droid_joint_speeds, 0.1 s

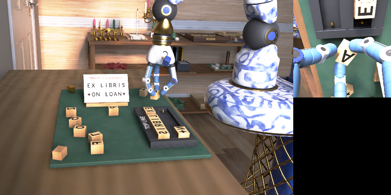R joints -7 14 -9 134 6 30 25, 388 -6 81, 3 1 -100, 84 -53 2, 25, tips 0 -17 143, 20 8 145, -21 8 145. Torso joints 469. Base. Camera 624 927 377, -20 -93 -32, -98 20 5

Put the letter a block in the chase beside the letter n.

[0.10, -0.06, 0.38, 0.01, -0.01, 0.03, -1.06, 0.93, 0.000, 0.000, 0.000, 0.000, 0.000, 0.000, 0.000, 0.000, 0.000, 0.000, 0.000, 0.000, 0.00]
